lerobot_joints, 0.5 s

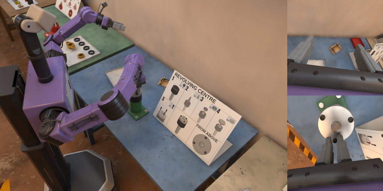R joints 123 16 68 95 93 93 -58, 458 -2 979, 0 0 -100, 99 16 0, 14. L joints 143 110 73 130 65 72 16, 472 400 1153, 90 -18 -39, -4 -93 35, 94. Torso joints 682. Base. Camera 282 -899 1883, 17 68 -71, 97 -25 -1
{"right_j1.pos": 122.7, "right_j2.pos": 16.5, "right_j3.pos": 68.4, "right_j4.pos": 94.8, "right_j5.pos": 93.3, "right_j6.pos": 93.0, "right_j7.pos": -58.2, "right_grip.pos": 14, "left_j1.pos": 143.1, "left_j2.pos": 110.5, "left_j3.pos": 73.1, "left_j4.pos": 130.2, "left_j5.pos": 64.8, "left_j6.pos": 72.0, "left_j7.pos": 15.7, "left_grip.pos": 100, "t1.pos": 681.9, "forward.pos": 0.0, "left.pos": 0.0, "turn_left.pos": 0.0}

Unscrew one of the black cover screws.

{"right_j1.pos": 123.3, "right_j2.pos": 16.2, "right_j3.pos": 68.2, "right_j4.pos": 95.4, "right_j5.pos": 94.0, "right_j6.pos": 92.3, "right_j7.pos": 12.9, "right_grip.pos": 14, "left_j1.pos": 143.1, "left_j2.pos": 110.5, "left_j3.pos": 73.1, "left_j4.pos": 130.2, "left_j5.pos": 64.8, "left_j6.pos": 72.0, "left_j7.pos": 15.7, "left_grip.pos": 100, "t1.pos": 681.9, "forward.pos": 0.0, "left.pos": 0.0, "turn_left.pos": 0.0}
